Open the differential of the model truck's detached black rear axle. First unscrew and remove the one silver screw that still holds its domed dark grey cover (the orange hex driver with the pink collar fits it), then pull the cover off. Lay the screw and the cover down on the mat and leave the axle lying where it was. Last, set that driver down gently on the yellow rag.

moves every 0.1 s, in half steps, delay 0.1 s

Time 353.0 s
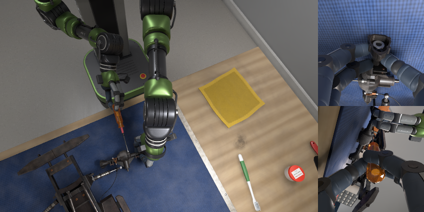C568 R473667313530510405544410504001t500490643i512499643m488517645e400667420 L496672277468595501531512406009t500520644i512492644m488497645e505611379

R505494503546516350500
R504492505546516350500
R503492504546516350500
R501490503546516350500
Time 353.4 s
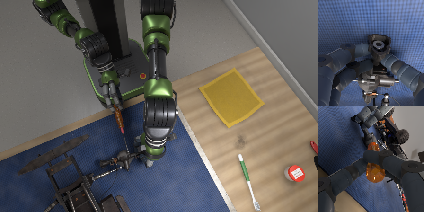C568 R474667313529511405472406481001t500490643i512499643m488517645e397667425 L496672277468595501531512406009t500520644i512492644m488497645e505611379

R499492502543516360500
R497492501539514374500 Lt500466482m500519489
R496494500533514389500
R496496498523510422500
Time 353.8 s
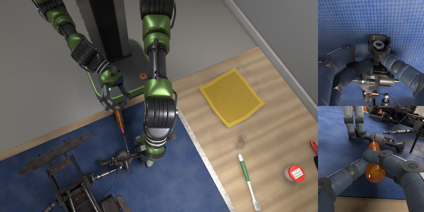C568 R475666313529512405412464468001t500490643i512499643m488517645e394666431 L496672277468595501531512406009t500520644i512492644m488497645e505611379

R497498496510506460500
R501498498494498512500t500526485i500499500m500460475
R504500500479492557500t500521489i500504502m500463478
R504502502471488591500t500517492i500506503m500466481
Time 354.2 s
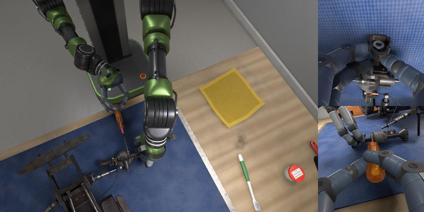C568 R474665313529512405404503471001t500490643i512499643m488517645e393665432 L496672277468595501531512406009t500520644i512492644m488497645e505611379

R502504501464486617500i500505502
R500506500459486634500t500521489i500501500m500464478
R496506500457486644500t500525486i500498499m500462476
R494504499455486648500t500528482i500495497m500460473
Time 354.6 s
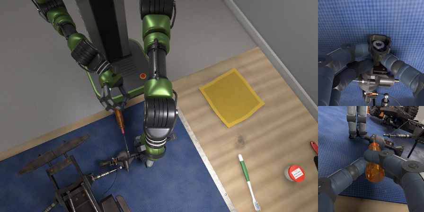C568 R475666313530511405422445469002t500489644i512500644m488517645e395666429 L496672277468595501531512406009t500520644i512492644m488497645e505611379

R492502498454484650500i500496498
R494500499455484652500t500528483
R494500499455484652500
R494500499455484652500
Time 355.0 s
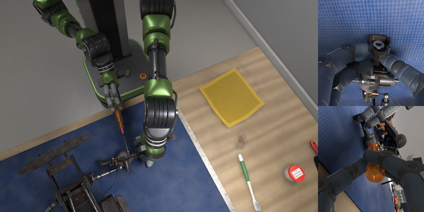C568 R474667313530510405482403484001t500490643i512499643m488517645e398667423 L496672277468595501531512406009t500520644i512492644m488497645e505611379

R494498499454484650500
R496498500453484651500
R496496500453484651500
R497494501453484651500
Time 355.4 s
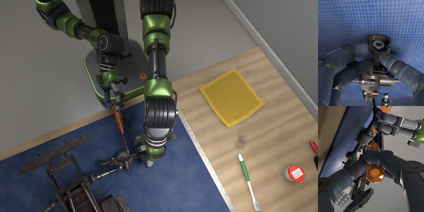C568 R473667312531511405562422511001t500490643i512499643m488517645e401667419 L496672277468595501531512406009t500520644i512492644m488497645e505611379

R498494499453484651500
R500494500455484652500
R500494500453484651500
R502494501453482651500
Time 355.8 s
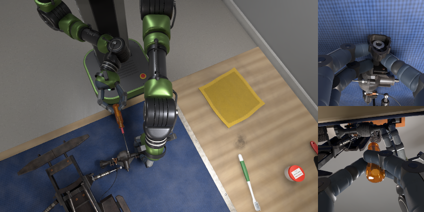C568 R472666312531511405595499531001t500490643i512499643m488517645e401667419 L496672277468595501531512406009t500520644i512492644m488497645e505611379

R502496501453482651500
R504496502453482651500
R504496502453482651500
R504500505456484642500
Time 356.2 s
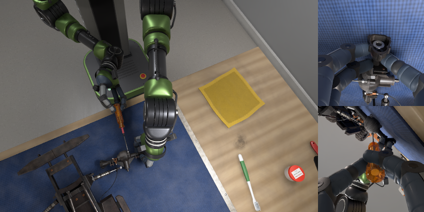C568 R472665312530512405558577528001t500490643i512499643m488517645e397667423 L496672277468595501531512406009t500521644i512492644m488497645e505611379

R502502505470490602500
R499504506
hold
hold
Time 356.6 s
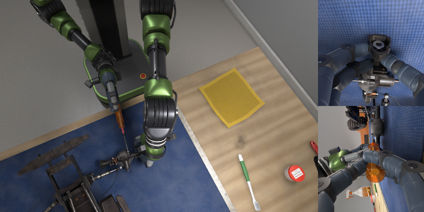C568 R473665312529512405488599509001t500490643i512499643m488517645e393666427 L496672277468595501531512406009t500520644i512492644m488497645e505611379

Rt500523488i500502501m500463477
Rt500517492i500506503m500466481
hold
Ri500505502
R499498502509502471500 Li500534475
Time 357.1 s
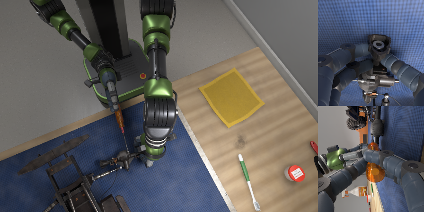C568 R473665313529512405486599508002t500489644i512500644m488517645e393666428 L496672277468595501531512406009t500520644i512492644m488497645e505611379

R497500501524508424500
R497502501535514385500
R497506501542518362500
R497508501546518355500t500522488i500501500m500464478
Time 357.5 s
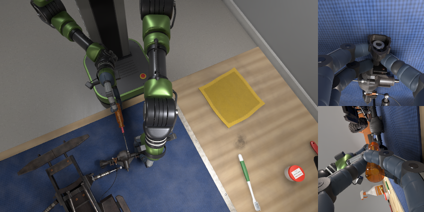C568 R472665313531511406519597518002t500489644i512500644m488517645e394666425 L496672277468595501531512406009t500520644i512492644m488497645e505611379

R498510504547518353500t500525486i500498499m500461476
R501508503547518353500t500528483i500496498m500459474
R503508504549520354500m500459473
R504506505549518354500
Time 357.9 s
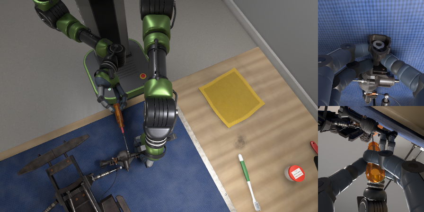C568 R472666312531510406584544532001t500490644i512499643m488517645e399667421 L496672277468595501531512406009t500520644i512492644m488497645e505611379

R504506505549518354500i500497499
R506504505548518351500
R507502504548518351500
R507500504548518351500
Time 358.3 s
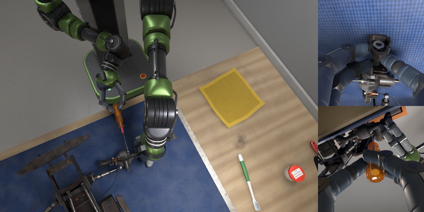C568 R472667313530510405591469526001t500490644i512499643m488517645e401667419 L496672277468595501531512406009t500520644i512492644m488497645e505611379

R509498505547516353500
R506496505547516353500
R506496505546516350500
R504494505546516350500
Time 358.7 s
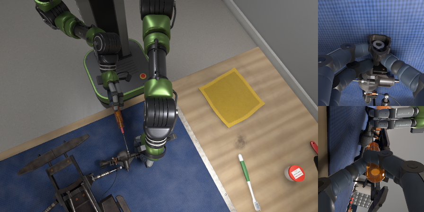C568 R474667313529510405527404498001t500490644i512499643m488517645e400667421 L496672277468595501531512406009t500520644i512492644m488497645e505611379

R504492505546516350500
R503492504546516350500
R503492504546516350500
R499492502542516359500
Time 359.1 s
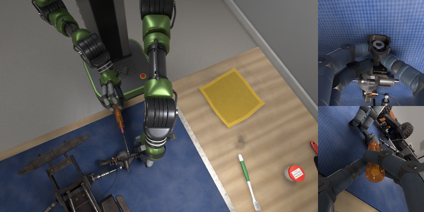C568 R475667313529511405454414476001t500490644i512499643m488517645e396666427 L496672277468595501531512406009t500520644i512492644m488497645e505611379

R497492501537514373500
R496492500534514387500
R495496497525510418500
R497498496
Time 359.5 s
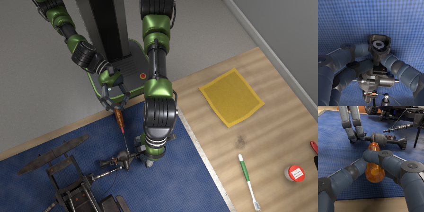C568 R475665313529512405406487469001t500490644i512499643m488517645e394665432 L496672277468595501531512406009t500520644i512492644m488497645e505611379

R502498496496498507500t500527484i500499499m500460474
R504500500481492553500t500522488i500503501m500463477
R504500502473490587500t500519490i500505502m500465479
R502504501465488615500t500523487i500502501m500463477
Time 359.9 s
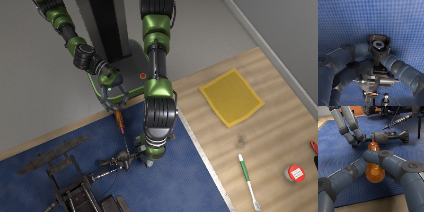C568 R475665313530511405405495469001t500490644i512499643m488517645e394665432 L496672277468595501531512406009t500520644i512492644m488497645e505611379

R500506500459486632500t500527484i500498499m500461475
R496506500457484644500t500528483i500496498m500460474
R494504499454484650500
R492502498453484651500
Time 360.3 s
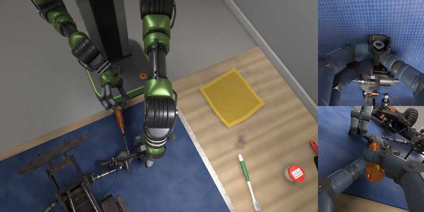C568 R475667313530510405434431471001t500490644i512499643m488517645e395666428 L496672277468595501531512406009t500520644i512492644m488497645e505611379

R492502498453484651500i500497499
R494502499455484652500
R494500499455486652500
R494498499453486651500
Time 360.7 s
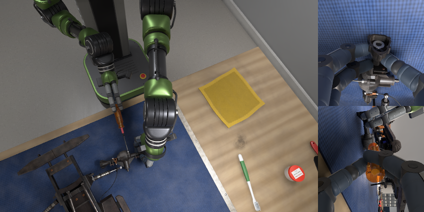C568 R474667313531510405512401493001t500490644i512499643m488517645e399667422 L496672277468595501531512406009t500520644i512492644m488497645e505611379

R494496499453484651500
R496494500453484651500
R496494498455484652500
R498494499453484651500
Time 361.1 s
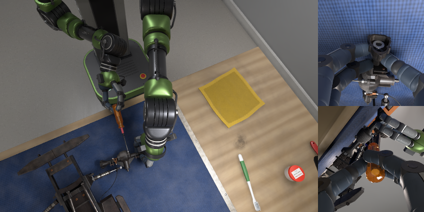C568 R473667312531511406581445520001t500490644i512499644m488517645e401667419 L496672277468595501531512406009t500520644i512492644m488497645e505611379

R498494499453484651500
R500494500453484651500
R502494501452484653500
R502494501452482653500
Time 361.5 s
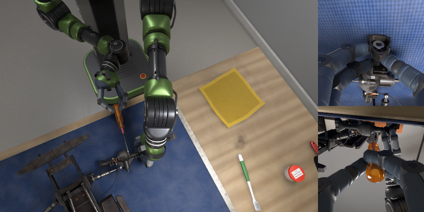C568 R472666312531511406593518532001t500490644i512499644m488517645e400667420 L496672277468595501531512406009t500521644i512492644m488497645e505611379

R504494502452482653500
R505496503453482651500
R505498503457484644500
R502502505468488605500
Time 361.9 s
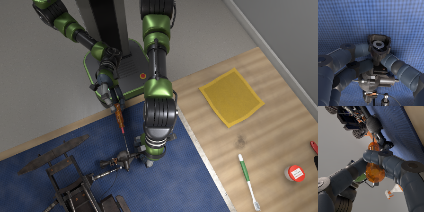C568 R473665312530512405532592522001t500490644i512499643m488517645e395667424 L496672277468595501531512406009t500521644i512492644m488497645e505611379

R499502506482494561500
hold
Li500533476m500519490
Rt500523487i500502501m500462477
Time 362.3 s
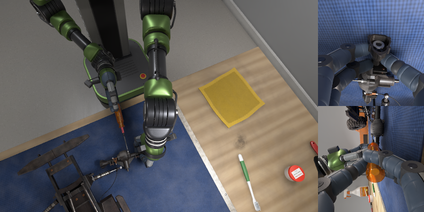C568 R473665312529512405487599509001t500490644i512499644m488517645e393666428 L496672277468595501531512406009t500520644i512492644m488497645e505611379

Rt500518491i500506502m500466480
Rm500466481
Ri500505502
R499498502507502474500
R497500501521508430500
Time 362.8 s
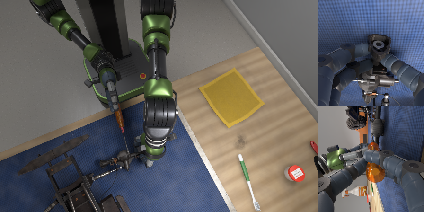C568 R473665313530512405486599508002t500490644i512500644m488517645e393666428 L496672277468595501531512406009t500520644i512492644m488496645e505611379

R497502501533514389500
R497506501543518365500
R497508501545518357500t500521488i500501500m500464478
R498510504547518353500t500525486i500498499m500461476
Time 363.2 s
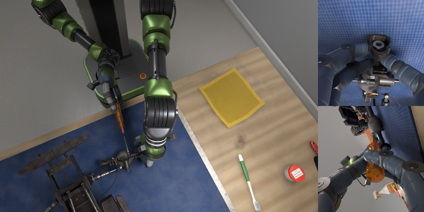C568 R472665312531511406536591522002t500489644i512500644m488517645e395667424 L496672277468595501531512406009t500520644i512492644m488496645e505611379

R500508504547520353500t500528483i500495498m500459474
R502508505549520354500i500496498m500459473
R504506505549518354500i500497499
R504506505547518353500
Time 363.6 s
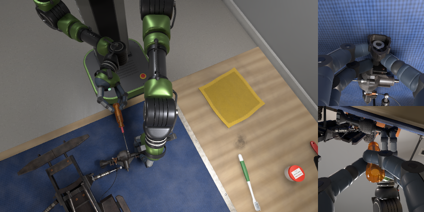C568 R472666313531510405591525532001t500490644i512499643m488517645e400667420 L496672277468595501531512406009t500520644i512492644m488496645e505611379

R507504504548518351500
R507502504548518351500
R507500504548516351500
R506500505547516353500
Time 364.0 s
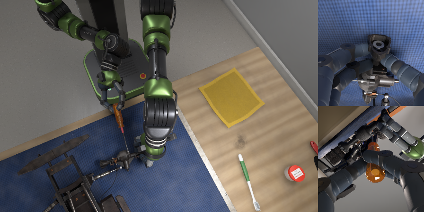C568 R473667313530510405579441518001t500490644i512499643m488517645e401667419 L496672277468595501531512406009t500520644i512492644m488496645e505611379

R506498505547516353500
R506496505546516350500
R506494505546516350500
R505492503546516350500
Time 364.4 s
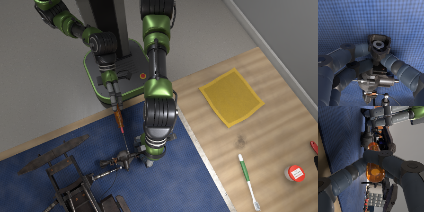C568 R474667313529510405508401492001t500490644i512499643m488517645e399667422 L496672277468595501531512406009t500520644i512492644m488496645e505611379

R503492504546516350500
R501490503546516350500
R499492502544516358500
R497492501540514372500
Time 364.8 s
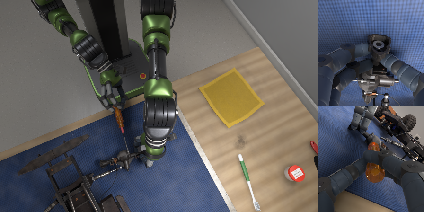C568 R475666313529511405431434471001t500490644i512499643m488517645e395666429 L496672277468595501531512406009t500520644i512492644m488496645e505611379

R497492501534514382500
R496496498525510414500
R496498495
R500498496498500504500i500498499m500460474
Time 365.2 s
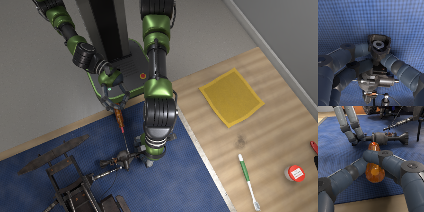C568 R475665313529512405405499470001t500490644i512499643m488517645e393665433 L496672277468595501531512406009t500520644i512492644m488496645e505611379

R504500500483494550500t500522488i500503501m500463477
R504500502473490583500t500521489i500504502m500464478
R502504501465486610500t500525486i500501500m500461476
R500504500459486632500t500528483i500496498m500459474
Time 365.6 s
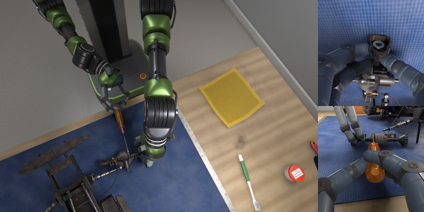C568 R475665313530511405406483469002t500490644i512499644m488517645e394666432 L496672277468595501531512406009t500520644i512492644m488497645e505611379

R497506501456484646500
R494504499454486650500
R492504498455486652500i500497499
R492502498455486652500
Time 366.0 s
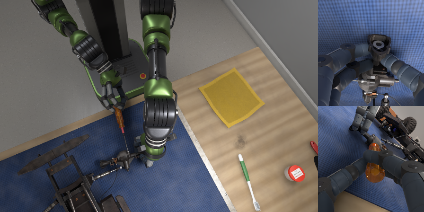C568 R475667313531510405440425472001t500490644i512499643m488517645e396666427 L496672277468595501531512406009t500520644i512492644m488497645e505611379

R492500498455484652500
R492498498455484652500
R492496498453484651500
R494496499453484651500
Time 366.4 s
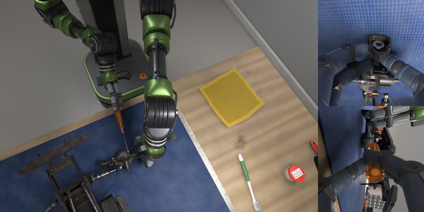C568 R474668313531511405530405499001t500490644i512499644m488517645e399667421 L496672277468595501531512406009t500520644i512492644m488497645e505611379

R494494499452484653500
R496492498452484653500
R496492498452484653500
R498492499453484651500
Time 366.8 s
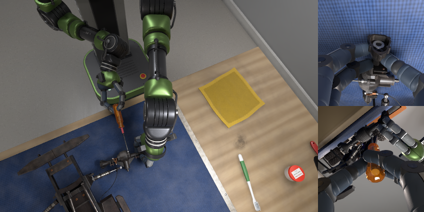C568 R473667312531511406589462525001t500490644i512499644m488517645e401667419 L496672277468595501531512406009t500520644i512492644m488497645e505611379

R498492499452484653500
R500492500450484652500
R502492501450482652500
R504492502450482652500
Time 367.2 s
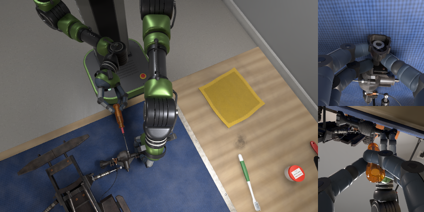C568 R472666312531512406582548533001t500490643i512499644m488517645e399667420 L496672277468595501531512406009t500521644i512492644m488497645e505611379

R505492503452482653500
R505496503453484647500
R503498504465488610500
R499500506
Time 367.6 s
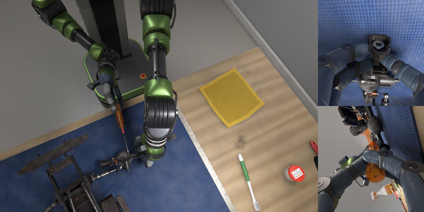C568 R473665312530512405514598517001t500490643i512499644m488517645e394666425 L496672277468595501531512406009t500520644i512492644m488497645e505611379

hold
hold
Rt500526485i500498499m500460475
R501498503499500502500t500521489i500503501m500463478
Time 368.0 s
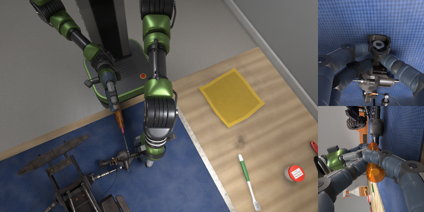C568 R473665313530512405486599508001t500490643i512499644m488517645e393666428 L496672277468595501531512406009t500520644i512492644m488497645e505611379

Rt500517492i500506502m500466481
Lt500466481i500533477m500519489
R499498502507502479500i500505502
R499498502518508435500
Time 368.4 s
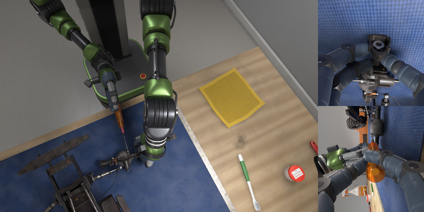C568 R473665313530512405486599508002t500489644i512500644m488517645e393666428 L496672277468595501531512406009t500520644i512492644m488496645e505611379

R497500501531514392500
R497504501542518366500
R496508503545518357500t500522488i500501500m500464478
R498510504547518353500t500525486i500498499m500461476
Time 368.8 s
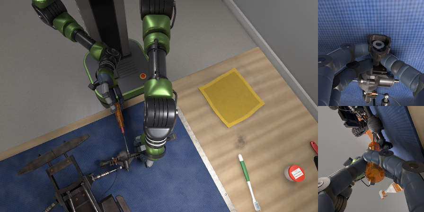C568 R472665312531511405544587524002t500489644i512500644m488517645e395667424 L496672277468595501531512406009t500520644i512491644m488496645e505611379

R498510504547518353500t500528483i500495498m500459474
R501508503547518353500i500496498m500459473
R503506504547518353500i500497499
R504506505550518352500
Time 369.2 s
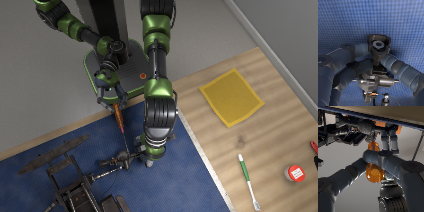C568 R472666313531510405593517532001t500490644i512499643m488517645e399667420 L496672277468595501531512406009t500520644i512491644m488496645e505611379

R506504505550518352500
R509502505548518351500
R509500505547518353500
R509500505547516353500
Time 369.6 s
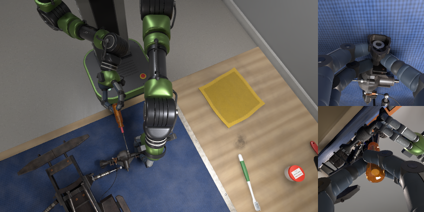C568 R473667313530510405574434516001t500490644i512499643m488517645e401667419 L496672277468595501531512406009t500520644i512491644m488496645e505611379

R506498505547516353500
R506496505546516350500
R504494505546516350500
R505492503546516350500
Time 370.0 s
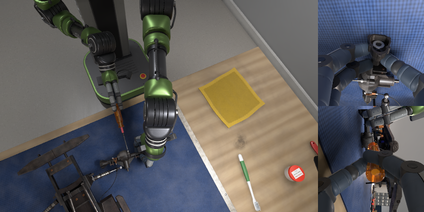C568 R474667313529510405499401489001t500490644i512499643m488517645e399667422 L496672277468595501531512406009t500520644i512491644m488496645e505611379

R503492504546516350500
R501490503546516350500
R499492502543516356500
R497492501539514369500
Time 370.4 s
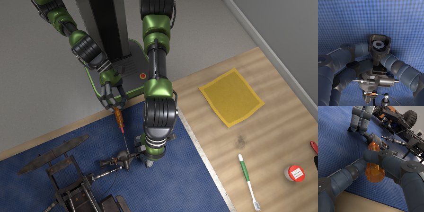C568 R475666314529512405425441470001t500490644i512499643m488517645e395666428 L496672277468595501531512406009t500520644i512491644m488496645e505611379

R497492501534514382500
R495496497526512410500
R497498496
R499498497499500497500
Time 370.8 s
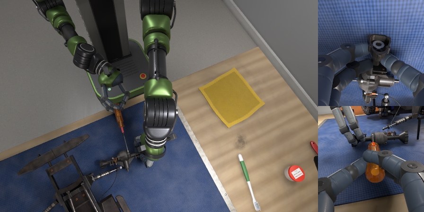C568 R474665313529512405404502471001t500490644i512499643m488517645e393665433 L496672277468595501531512406009t500520644i512491644m488496645e505611379

R504500500485494546500t500523488i500502501m500463477
R504500500474490581500t500521489i500504501m500464478
R502504501466486609500t500525486i500501500m500461476
R500504500460486628500t500528483i500496498m500459474
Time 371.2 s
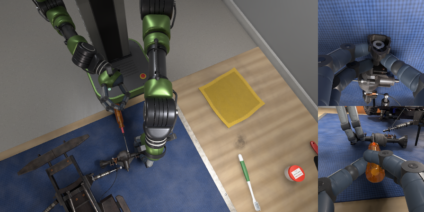C568 R475665313530511405408477469002t500490644i512499644m488517645e394666432 L496672277468595501531512406009t500520644i512492644m488497645e505611379

R497506501458484642500
R496504498454484650500i500497499
R494504499453484651500
R492502498453484651500
